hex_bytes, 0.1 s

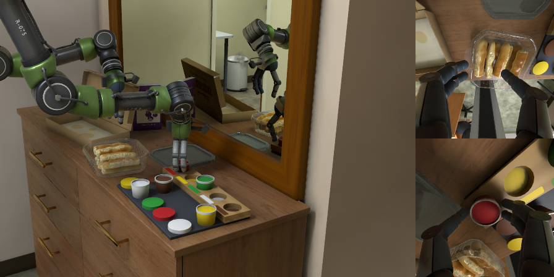R -69 636 1550, 0 100 0, -6 0 -100, 58, tips 0 -38 145, 12 37 146, -12 37 146. L -287 536 1693, 2 100 -3, 47 -4 -88, 58, tips 0 38 146, 12 -37 147, -12 -37 147. Base. Camera 1588, 1 34 94, 100 -2 0

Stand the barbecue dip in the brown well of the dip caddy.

7FD8057BA80080080087A800800800800800800800800800800800800800800800897800800800800800800800800800800800800
